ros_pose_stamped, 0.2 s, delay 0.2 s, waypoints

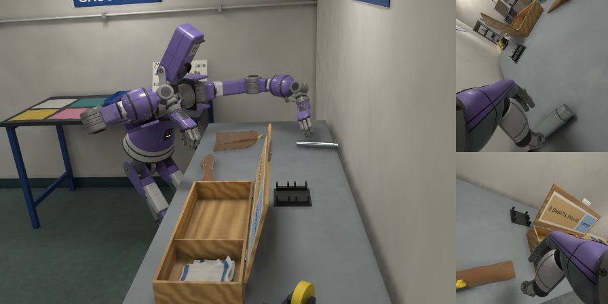R 437 -215 1044, -1 0 -100, 100 0 -1, 39, tips 15 19 124, 21 74 125, 4 74 125, -12 75 122. L 613 402 944, 26 20 -94, -44 89 7, 52, tips 15 -13 124, 21 -80 125, 4 -81 125, -12 -81 121. Base. Camera 1631 -1292 1628, -63 69 -37, 75 66 -6
right_pose: {position: {x: 0.4372, y: -0.2151, z: 1.0441}, orientation: {x: -0.706, y: -0.708, z: 0.001, w: 0.003}}
right_gripper: {position: 0.0395}
right_thumb: {thumb_x: 0.0148, thumb_y: 0.0194, thumb_z: 0.1243}
right_index: {index_x: 0.0211, index_y: 0.0740, index_z: 0.1252}
right_middle: {middle_x: 0.0042, middle_y: 0.0738, middle_z: 0.1249}
right_ring: {ring_x: -0.0123, ring_y: 0.0748, ring_z: 0.1215}
left_pose: {position: {x: 0.6130, y: 0.4015, z: 0.9438}, orientation: {x: -0.220, y: 0.961, z: 0.070, w: 0.152}}
left_gripper: {position: 0.0524}
left_thumb: {thumb_x: 0.0147, thumb_y: -0.0131, thumb_z: 0.1241}
left_index: {index_x: 0.0211, index_y: -0.0804, index_z: 0.1251}
left_middle: {middle_x: 0.0039, middle_y: -0.0806, middle_z: 0.1253}
left_ring: {ring_x: -0.0124, ring_y: -0.0811, ring_z: 0.1212}
base: {forward: 0.0000, left: 0.0000, turn_left: 0.000}

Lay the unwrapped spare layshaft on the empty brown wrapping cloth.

right_pose: {position: {x: 0.4364, y: -0.2143, z: 1.0441}, orientation: {x: -0.706, y: -0.708, z: 0.002, w: 0.005}}
right_thumb: {thumb_x: 0.0151, thumb_y: 0.0188, thumb_z: 0.1238}
right_index: {index_x: 0.0210, index_y: 0.0737, index_z: 0.1253}
right_middle: {middle_x: 0.0042, middle_y: 0.0740, middle_z: 0.1250}
right_ring: {ring_x: -0.0123, ring_y: 0.0746, ring_z: 0.1215}
left_pose: {position: {x: 0.6160, y: 0.4042, z: 0.9418}, orientation: {x: -0.223, y: 0.961, z: 0.069, w: 0.151}}
left_gripper: {position: 0.0529}
left_thumb: {thumb_x: 0.0148, thumb_y: -0.0127, thumb_z: 0.1241}
left_index: {index_x: 0.0210, index_y: -0.0806, index_z: 0.1251}
left_ring: {ring_x: -0.0124, ring_y: -0.0813, ring_z: 0.1212}
base: {forward: -0.0004, left: -0.0002, turn_left: 0.000}
